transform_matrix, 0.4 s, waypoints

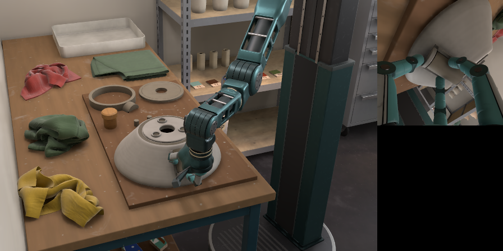R 504 136 889, -13 -76 -64, 1 -65 76, 45, tips 0 -40 152, 22 13 156, -22 13 156. Base. Camera 1088 1117 1673, -45 -74 -50, -86 52 0
matrix: 0.992 0.008 -0.125 0.504 -0.090 -0.649 -0.756 0.136 -0.088 0.761 -0.643 0.889; gripper: 0.045; thumb: 0.000 -0.040 0.152; index: 0.022 0.013 0.156; middle: -0.022 0.013 0.156
base: 0.000 0.000 0.000

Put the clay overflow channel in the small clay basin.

matrix: 0.992 0.009 -0.125 0.504 -0.089 -0.648 -0.757 0.136 -0.088 0.762 -0.642 0.889; gripper: 0.043; thumb: 0.000 -0.041 0.152
base: 0.000 0.000 -0.001
